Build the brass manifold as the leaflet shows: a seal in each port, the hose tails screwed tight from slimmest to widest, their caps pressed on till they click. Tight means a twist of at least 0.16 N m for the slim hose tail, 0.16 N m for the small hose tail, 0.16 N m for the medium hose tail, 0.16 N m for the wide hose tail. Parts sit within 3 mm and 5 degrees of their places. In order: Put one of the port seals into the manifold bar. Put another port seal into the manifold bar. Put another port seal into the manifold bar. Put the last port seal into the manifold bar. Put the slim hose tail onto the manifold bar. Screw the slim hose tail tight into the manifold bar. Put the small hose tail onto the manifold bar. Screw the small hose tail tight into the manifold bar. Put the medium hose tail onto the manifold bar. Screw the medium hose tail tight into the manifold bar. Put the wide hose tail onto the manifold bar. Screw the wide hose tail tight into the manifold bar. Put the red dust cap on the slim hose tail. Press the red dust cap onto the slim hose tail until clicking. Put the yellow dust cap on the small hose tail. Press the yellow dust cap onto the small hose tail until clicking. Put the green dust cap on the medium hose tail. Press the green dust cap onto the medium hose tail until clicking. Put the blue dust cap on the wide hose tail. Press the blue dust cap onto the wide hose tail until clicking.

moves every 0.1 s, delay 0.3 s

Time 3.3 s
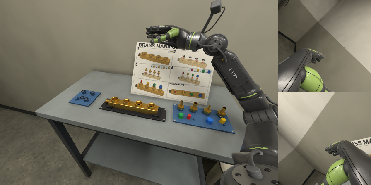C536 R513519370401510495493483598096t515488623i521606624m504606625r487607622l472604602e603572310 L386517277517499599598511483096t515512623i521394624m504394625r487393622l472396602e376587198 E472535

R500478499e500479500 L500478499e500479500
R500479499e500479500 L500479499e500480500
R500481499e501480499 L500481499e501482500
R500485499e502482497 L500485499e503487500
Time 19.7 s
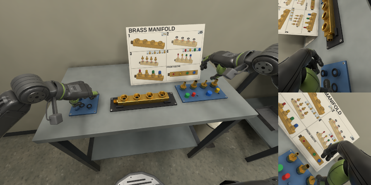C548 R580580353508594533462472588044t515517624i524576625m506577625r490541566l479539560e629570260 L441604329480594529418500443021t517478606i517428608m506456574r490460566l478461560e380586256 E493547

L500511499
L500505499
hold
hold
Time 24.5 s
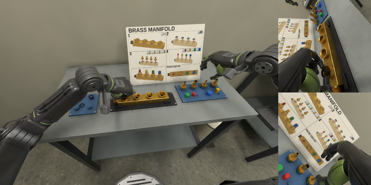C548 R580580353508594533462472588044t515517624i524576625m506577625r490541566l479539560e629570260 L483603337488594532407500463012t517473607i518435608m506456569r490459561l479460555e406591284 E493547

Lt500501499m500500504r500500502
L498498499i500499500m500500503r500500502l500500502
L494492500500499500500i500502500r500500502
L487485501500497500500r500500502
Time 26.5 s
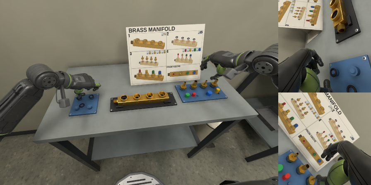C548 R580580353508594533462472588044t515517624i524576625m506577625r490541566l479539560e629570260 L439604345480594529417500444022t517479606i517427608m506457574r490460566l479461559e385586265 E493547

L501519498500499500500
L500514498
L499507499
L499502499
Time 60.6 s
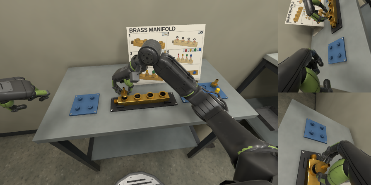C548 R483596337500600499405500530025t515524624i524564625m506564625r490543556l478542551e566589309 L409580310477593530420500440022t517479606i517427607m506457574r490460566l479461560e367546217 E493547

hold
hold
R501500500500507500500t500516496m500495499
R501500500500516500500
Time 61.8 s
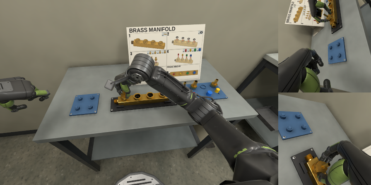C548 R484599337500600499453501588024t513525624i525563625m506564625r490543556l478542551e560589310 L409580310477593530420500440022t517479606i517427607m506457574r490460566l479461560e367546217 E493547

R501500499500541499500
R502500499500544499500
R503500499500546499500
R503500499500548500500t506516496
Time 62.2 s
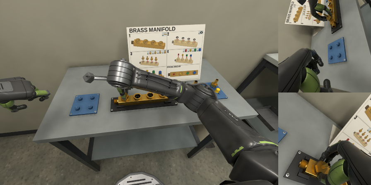C548 R484599337501600499515501599024t513525624i525563625m506564625r490543556l478542551e553568317 L409580310477593530420500440022t517479606i517427607m506457574r490460566l479461560e367546217 E493547

R503500499500548500500
R503500499499547500500
R502500499499544500500e469475489
R502500499499538500500e475482490
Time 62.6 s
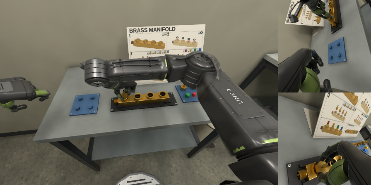C548 R485599337500600500574500567024t514525624i525563625m506564625r490543556l478542551e541545317 L410581310477593530420500440022t517479606i517427607m506457574r490460566l479461560e368546217 E493547

R502499499499526500500
R502499500499512500500
hold
hold
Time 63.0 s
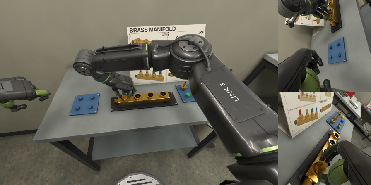C548 R485599337500600500599500514024t514525624i524563625m506563625r490543556l478542551e531538314 L410580310477593530420500440022t517479606i517427607m506457574r490460566l479461560e368546217 E493547

Rt505515496
R501499500t502507499i499496499m500498499
R500499501t500499500i500501500m500501500
R499499501t500498500i500502500m500502500
R500499500500499501500t501496500i500504500m500504500
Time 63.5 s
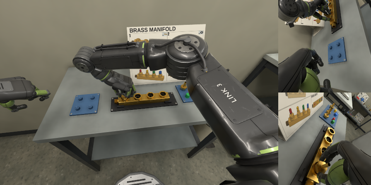C548 R485599337500600499600500509024t514524624i524563625m506564625r490543556l478542551e531538314 L410580310477593530420500440022t517479606i517427607m506457574r490460566l479461560e368546217 E493547

R500498500500496501500t501492500i500511500m500511500r500499502l500499502
R500497499500492500500m501512499r501497504l500499503
R501497498499482500500t501498500i499506500m501508499r500498506l501498505
R501497498499471501500m501502500r500499504l501499503e514496504
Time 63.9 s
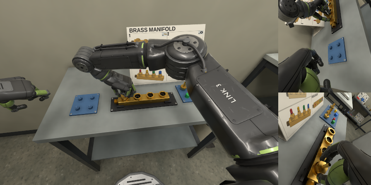C548 R484598337500600500599500511034t514520624i525569625m506569625r490542557l478542552e530538313 L410580310477593530420500440022t517479606i517427607m506457574r490460566l479461560e368546217 E493547

R501498499500460501500m500499500l501498503
R501499500500453500500r500500502l501499503e525483502
R501499499500450500500m500499500r500500502
R501499499500449500500r500500502l500500502
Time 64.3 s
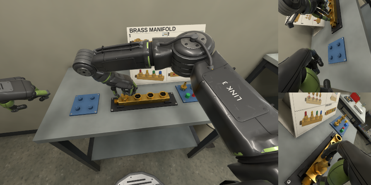C548 R484598337500600499587501549043t515517624i524575625m507576625r490540562l479540556e537536315 L410580310477593530420500440022t517479606i517427607m506457574r490460566l479461560e368546217 E493547

R501499499500449501500r500500502
R502499499500449501500r500500502l500500501
R502499499500449501500
R501499499500449500500e545504497
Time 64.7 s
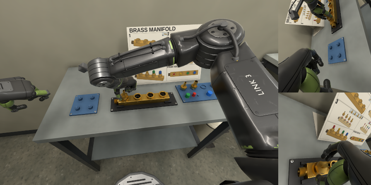C548 R484598337501600499529501596043t515518624i524575625m506576625r490540565l479539559e552531316 L410580310477593530420500440022t517479606i517427607m506457574r490460566l479461560e368546217 E493547

R500499499500449500500
R501499499499450501500e538507494
R501499499499455501500
R501499500500460501500
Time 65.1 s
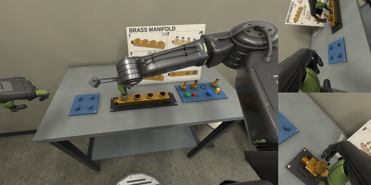C548 R484598337501600500455500589043t515518624i524575625m507576625r490540566l479539560e570532315 L409580310477593530420500440022t517479606i517427607m506457574r490460566l479461560e367546217 E493547

R501499500499463501500
R501499500499464501500
R501499500500464501500e500516503
R501500500500463501500
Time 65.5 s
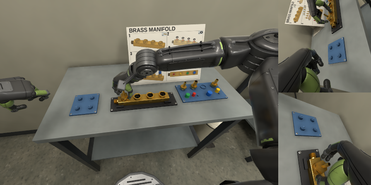C548 R484598337501600500411501546043t515518624i524575625m507576625r490540566l479539560e580536313 L409580310477593530420500440022t517479606i517427607m506457574r490460566l479461560e367546217 E493547

R501499500500460500500
R501499499500458500500
R501499499500453501500e470518508
R501500499500450501500
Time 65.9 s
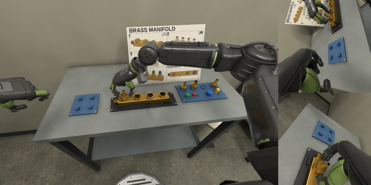C548 R484598337501600500400501493043t515518624i524575625m507576625r490540566l479539560e578546315 L409580310477593530420500440022t517479606i517427607m506457574r490460566l479461560e367546217 E493547

R501500499500449500500
R501500499501449500500
R501500499501455500500e451499501
R502501499501464499500
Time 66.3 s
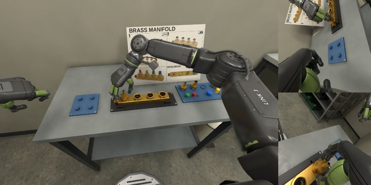C548 R484598337499600500430499429043t515518624i524575625m507576625r490540566l479539560e562552318 L409580310477593530420500440022t517479606i517427607m506457574r490460566l479461560e367546216 E493547

R502500499501478499500
hold
hold
hold
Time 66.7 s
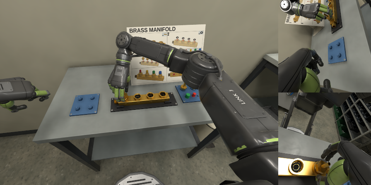C548 R484599336499600500475499403043t515518624i524575625m507576625r490540566l479539560e547552318 L410581310477593530420500440022t517479606i517427607m506457574r490460566l479461560e368546217 E493547

hold
R501499499500500500500t500504500i500496500m500496500
hold
R501499499i500496500m500496500
Rt500503500i500496500m500496500
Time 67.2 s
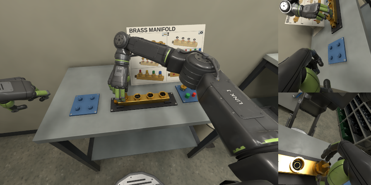C548 R484599337500600500476500403042t515518624i524575625m506575625r490540566l479539560e546552318 L410581310477593530420500440022t517479606i517427607m506457574r490460566l479461560e368546217 E493547

Rt500503500i500496500m500496500
Ri500496500m500496500
Rt500503500i500496500m500496500
Ri500501500m500501500
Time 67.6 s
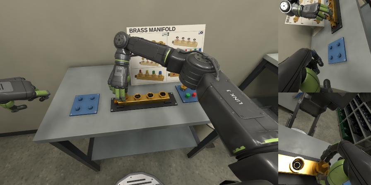C548 R484599337499600500476500403032t515522624i524569625m506570625r490540566l479539560e546552318 L410581310477593530420500440022t517479606i517427607m506457574r490460566l479461560e368546217 E493547

Rt500503501
Rt500502500i500498500m500498500
Rt500507499i500494499m500494499r500500498l500500498
Rt501512497i499491498m499492498r500500497l501500497
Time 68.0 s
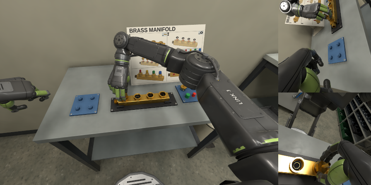C548 R484599337499600500476500403029t515525624i524568625m507569625r490540566l479539560e546552318 L410581310477593530420500440022t517479606i517427607m506457574r490460566l479461560e368546217 E493547

R501499499500505500500
R501500500500516500500t501514496i499491498m499492497r500500497l501501497
R501500500501530500500i499492498r500500497e531499503
R501500500501543500500l500500498
R501500500500550500500m500492498r500500497l500500498e551498498
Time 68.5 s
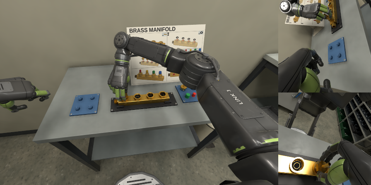C548 R484599337500600500471500404025t515526624i524566625m506567625r490540563l479539557e549553318 L410581310477593530420500440022t517479606i517427607m506457574r490460566l479461560e368546217 E493547

R502500500500553500500
R502499500500552500500r500501497l500501498e544485492
R501500500500549501500
R501500500501545501500e523468491
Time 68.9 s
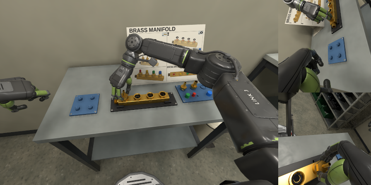C548 R484599337501600500420501440025t515526624i524566625m506567625r490540560l479540554e568551318 L410581310477593530420500440022t517479606i517427607m506457574r490460566l479461560e367546217 E493547

R502500499501540500500r500501498l500501498
R502500499500536500500
R502500499500534500500
R502500499500534500500r499502499e495483497
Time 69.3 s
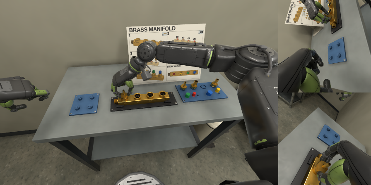C548 R484599337501600500400501506025t515526624i524566625m506567626r490541558l479541552e579539314 L409580310477593530420500440022t517479606i517427607m506457574r490460566l479461560e367546217 E493547

R502500499500535500500e495502502
R502500499500536500500e493519507
R502500499500542499500e483521510
R502499499500548499500
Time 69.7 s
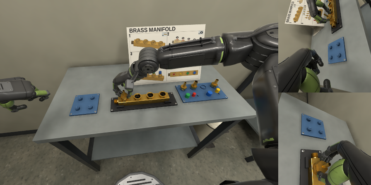C548 R484599337500600500415500553025t515526624i524566625m506567626r490542556l478542551e578532313 L409580310477593530420500440022t517479606i517427607m506457574r490460566l479461560e368546217 E493547

R502500499500553499500
R502499499500553499500e452495505
R502499499500553499500e449493502
R502499499500553500500e450495499
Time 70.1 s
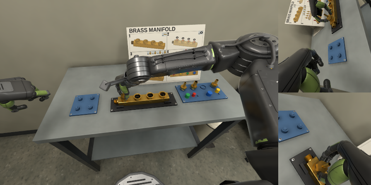C548 R484599337500600499465501594025t515526624i524566625m506567626r490543556l478542551e567538316 L409581310477593530420500440022t517479606i517427607m506457574r490460566l479461560e367546217 E493547

R502500499500553500500e451496496
R502499499500553499500e455498494
R501499499500553499500
R501499499500552500500
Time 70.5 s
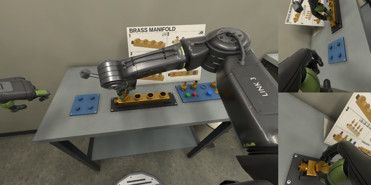C548 R484599337499600499542501591025t515526624i524566625m506566626r490543556l478542551e547535316 L410580310477593530420500440022t517479606i517427607m506457574r490460566l479461560e368546217 E493547

R501499499500546500500e473512495
R501499499501537500500e478503494
R501499499501523500500e486498495
hold
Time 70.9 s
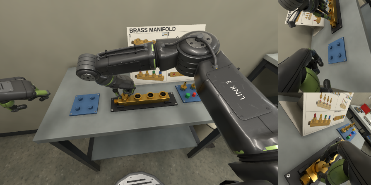C548 R484599337500600499593501536025t515526624i524565625m506566626r490543556l478542551e533539314 L410580310477593530420500440022t517479606i517427607m506457574r490460566l479461560e368546217 E493547

R501499499
hold
Rt502512498i499494499
Rt501505499i500497499m500497499
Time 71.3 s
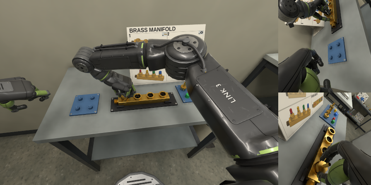C548 R484599337500600500600500508025t515526624i524565625m506566626r490543556l478542551e530538313 L410580310477593530420500440022t517479606i517427607m506457574r490460566l479461560e368546217 E493547

Rt500499500i500501500m500501500
Rt500497500i500503500m500503500
R501499499500499500500t500496500i500505500m500505500
R501499499500497500500t500493500i500508500m500509500r500498504l500499503
R502498499500494500500t500495500m500506500r500499504
R502497499500485500500r500498507l501498506e507500502
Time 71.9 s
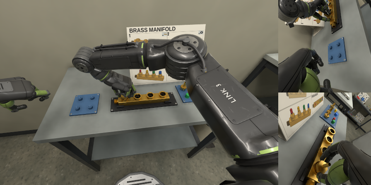C548 R484599337500600500600500509031t515523624i524569625m506570626r490543556l478542551e530538313 L410580310477593530420500440022t517479606i517427607m506457574r490460566l479461560e368546217 E493547

R501497500500474501500r500500504l500499504
R501498500500463501500r500500504l500500503e519497505
R501498500500455500500r500500502l500500502e524485503
R501499499500451500500r500500502e528478501
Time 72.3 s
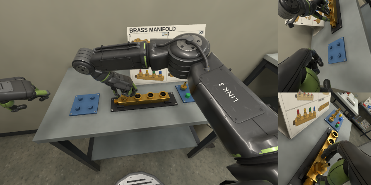C548 R484598337500600499595501532042t514518624i524575625m506576626r490541562l478539556e534537314 L410580310477593530420500440022t517479606i517427607m506457574r490460566l479461560e368546217 E493547

R501498498500450500500
R501499498500450500500r500500501l501500501
R501499499500450501500r500499501
R502499499500450501500l501500501
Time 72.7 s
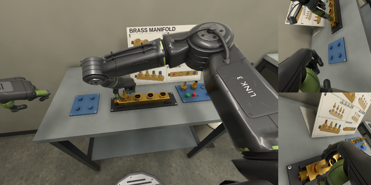C548 R484598337500600499551501586043t514518624i524575625m506576626r490541565l478539558e546531315 L410580310477593530420500440022t517479606i517427607m506457574r490460566l479461560e368546217 E493547

R502499499500451500500r500499501
R501500499500450500500
R500500499499450501500e539509495
R501499500499454501500
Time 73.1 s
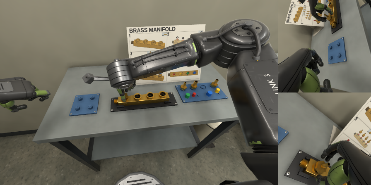C548 R484598337501600500479501598043t515518624i524575625m506576626r490540566l479539559e565532315 L410580310477593530420500440022t517479606i517427607m506457574r490460566l479461560e367546217 E493547

R501498500500459501500
R501499500500462501500
R501499500499463501500
R501499500499464501500e504513501
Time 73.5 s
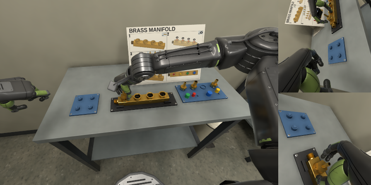C548 R484598337501600500422501562043t515518624i524575625m506576626r490540566l479539559e578535313 L409581310477593530420500440022t517479606i517427607m506457574r490460566l479461560e367546217 E493547

R501500500500463500500
R501499500501461500500
R501499499500459500500
R501499499500456500500e474520508
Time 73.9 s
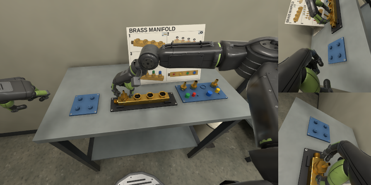C548 R484598337501600500401501513043t515518624i524575625m506576626r490540566l479539559e580541314 L409580310477593530420500440022t517479606i517427607m506457574r490460566l479461560e367546217 E493547

R501499499500452501500
R501500499500450501500
R501501499500450500500e451505506
R501501499500456500500
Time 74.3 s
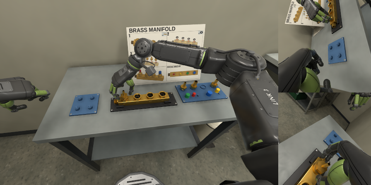C548 R484598337500600500413500450043t515518624i524575625m506576626r490540566l479539559e569551317 L409581310477593530420500440022t517479606i517427607m506457574r490460566l479461560e367546217 E493547

R502500499501464499500
R502500499501479499500
R502499499501492499500
hold
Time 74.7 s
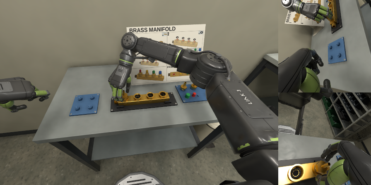C548 R484599336499600500460499408043t515518624i524575625m506576626r490540566l479539559e551553318 L410580310477593530420500440022t517479606i517427607m506457574r490460566l479461560e368546216 E493547

hold
Rt500505500i500495500m500494499
hold
Ri500495500m500495500
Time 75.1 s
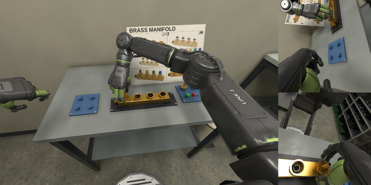C548 R484599336500600500467500406043t515518624i524575625m506576626r490540566l479539559e549553318 L410580310477593530420500440022t517479606i517427607m506457574r490460566l479461560e368546217 E493547

Rt500504500i500495500m500496500
Ri500495500m500496500
Rt500504500i500495500m500495500
Rt500504500i500499500m500495500
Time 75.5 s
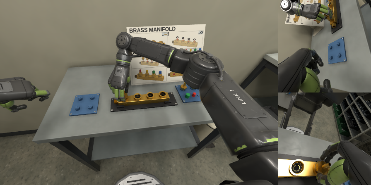C548 R484599336500600500467500406031t515523624i524569625m506569625r490540566l479539559e549553318 L410580310477593530420500440022t517479606i517427607m506457574r490460566l479461560e368546217 E493547

Rt501503499i499498499m500499499
Rt501508498i499495498m500497498r500501498l500500498
Rt501513496i499493498m500495497r500500497
R501499500500501500500t501513497i499492498m500494498r500500497l501500497
R501499500500510500500t501513497m500493498r500500497
R501499500500522500500r500500497l501501498e523498501
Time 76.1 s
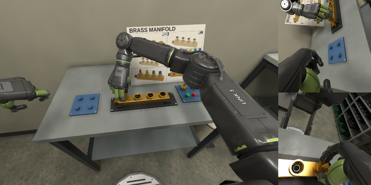C548 R484599336500600500467500406026t515526624i524566625m506566625r490540564l479539558e549553318 L410580310477593530420500440022t517479606i517427607m506457574r490460566l479461560e368546217 E493547

R501499500501536500500r500500497l500500498
R501500500501547500500r500500497l500500498
R501500500500551501500e550494494
R501499500500551501500r500501497l500501498
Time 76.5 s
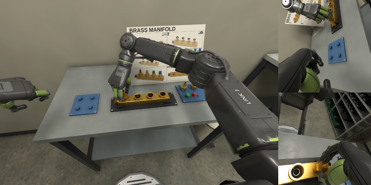C548 R484599337501600501440501420025t515526624i524566625m507566625r490540561l479540555e558552319 L410580310477593530420500440022t517479606i517427607m506457574r490460566l479461560e368546217 E493547

R501499500500548501500
R501500500500545501500e525471491
R502499500500541500500r500501498l500501498
R502499499501537500500
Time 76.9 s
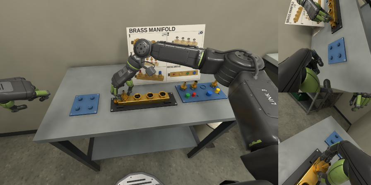C548 R484599337501600500402501481025t515526624i524566625m507566625r490541558l479541553e576548316 L409581310477593530420500440022t517479606i517427607m506457574r490460566l479461560e367546217 E493547

R502500500501535500500
R502500499500534500500r499502499e496483497
R502500499500536500500e494501502
R502499500500538500500
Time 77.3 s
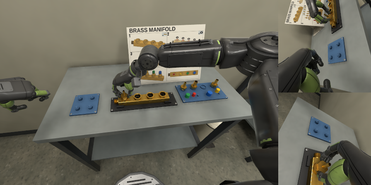C548 R484599337501600500407501536025t515526624i524566625m507566625r490542556l478542551e579534313 L409581310477593530420500440022t517479606i517427607m506457574r490460566l479461560e368546217 E493547

R502499500500542500500
R502500499500548499500
R502500499500552500500
R502499499500552500500
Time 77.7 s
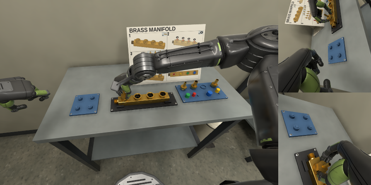C548 R484599337500600499440501580025t515526624i524566625m507566625r490543556l478542551e574533314 L410580310477593530420500440022t517479606i517427607m506457574r490460566l479461560e367546217 E493547

R502499499500551499500e452497502
R502499499500551499500
R502499499500552499500
R502499499500551500500e458508497
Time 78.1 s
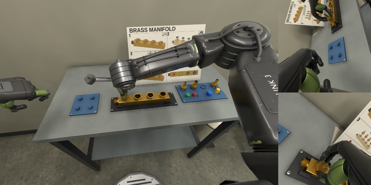C548 R484599337500600499513501599025t515526624i524566625m507566625r490543556l478542551e556532316 L410580310477593530420499440022t517479606i517427607m506457574r490460566l479461560e368546217 E493547

R502499499501551500500e463515497
R502499498501551499500
R502499498500547499500e472514495
R501499499500538500500e478503494
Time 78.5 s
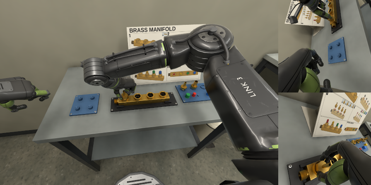C548 R484599337499600500578501562025t515526624i524566625m507566625r490543556l478542551e540536315 L410580310477593530420500440022t517479606i517427607m506457574r490460566l479461560e368546217 E493547

R501499498500525500500
R501499498500511500500
hold
R501499499
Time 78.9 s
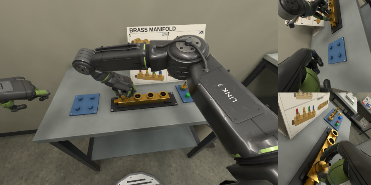C548 R484599337500600500599500510025t515526624i524566625m507566625r490543556l478542551e531539313 L410580310477593530420500440022t517479606i517427607m506457574r490460566l479461560e368546217 E493547

Rt501512497i499493498
Rt500506499i500497500m500497499
Rt500499500i500501500m500501500
R501499499500499501500t500498500i500502500m500502500
Rt500496500i500504500m500504500
R502499499500497500500t500493500i500508500m500508500r500498502l500499502
